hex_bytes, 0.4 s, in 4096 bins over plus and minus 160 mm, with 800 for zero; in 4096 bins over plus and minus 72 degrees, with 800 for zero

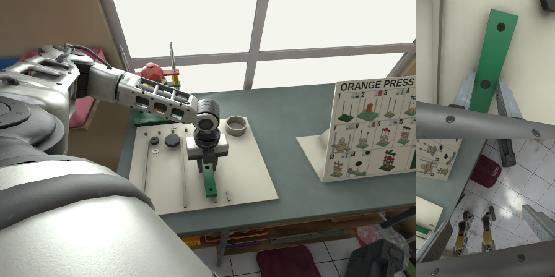R 466 134 131, 0 100 0, 75 0 -66, 110. L -3 512 340, 0 100 -3, 99 0 14, 32. Base. Head 41 48. Camera 540, 0 74 67, 100 0 0

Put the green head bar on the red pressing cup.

8008008008008008000007E08084E1800800800CD5800800800800800
